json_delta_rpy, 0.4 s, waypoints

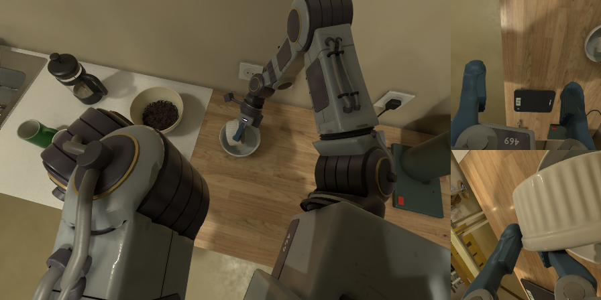R 283 -339 136, 9 64 -76, 5 -76 -64, 4. L 306 -60 438, 0 0 -100, 0 -100 0, 72. Base. Camera 185 -50 788, 16 -32 -93, -90 -44 0

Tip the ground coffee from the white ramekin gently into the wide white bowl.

{"right": {"position": {"x": -15.0, "y": -5.9, "z": -7.1}, "rotation": {"roll": 6.6, "pitch": -16.5, "yaw": -1.1}, "grip": 0.00}, "left": {"position": {"x": 0.0, "y": -0.1, "z": 0.0}}}
